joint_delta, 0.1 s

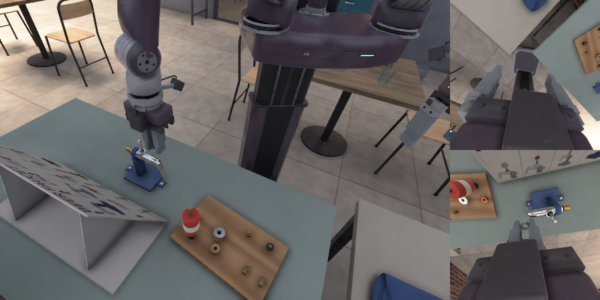R joints 56 36 35 96 2 13 -24, 257 -477 179, 1 0 -100, -57 -82 -1, 19. L joints -17 26 14 111 0 29 17, 405 83 309, 0 0 -100, 0 -100 0, 94. Torso joints 938. Base. Camera 689 -394 583, -70 15 -70, 14 99 7

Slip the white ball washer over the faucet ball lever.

R536496487493477525485481 L500501500499499500500500 B500500500
